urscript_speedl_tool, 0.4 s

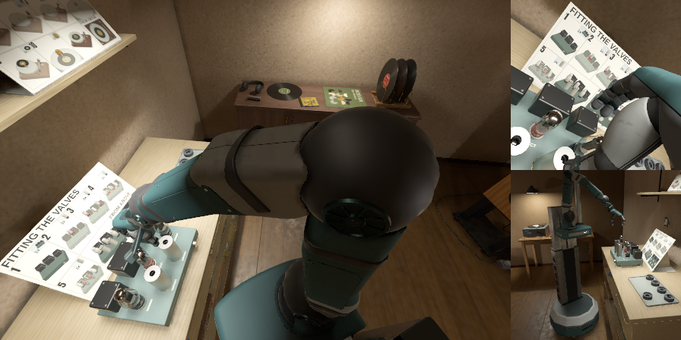R -302 541 239, 0 100 0, -94 0 35, 69, tips 15 5 125, 21 89 125, 4 89 126. Base. Camera 1704, 0 75 66, 100 0 0

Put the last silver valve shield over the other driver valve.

halt
